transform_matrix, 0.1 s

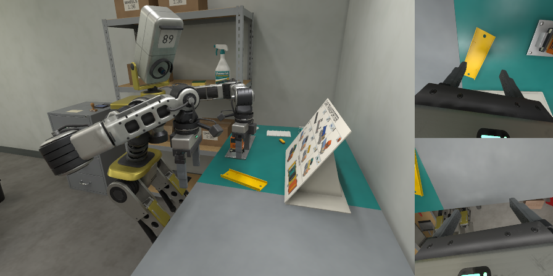R 301 -354 969, 0 0 -100, 0 -100 0, 110. L 422 -76 914, -1 1 -100, 26 97 1, 75. Base. Camera 494 -899 1294, -23 90 -37, 97 23 -4
right matrix: 1.000 0.001 0.000 0.301 0.001 -1.000 -0.002 -0.354 0.000 0.002 -1.000 0.969; gripper: 0.110
left matrix: -0.966 0.258 -0.006 0.422 0.258 0.966 0.010 -0.076 0.009 0.008 -1.000 0.914; gripper: 0.075
base: 0.000 0.000 0.000

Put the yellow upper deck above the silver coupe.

right matrix: 1.000 0.001 0.000 0.302 0.001 -1.000 -0.001 -0.354 0.000 0.001 -1.000 0.969
left matrix: -0.907 0.421 -0.002 0.425 0.421 0.907 -0.001 -0.101 0.001 -0.002 -1.000 0.873
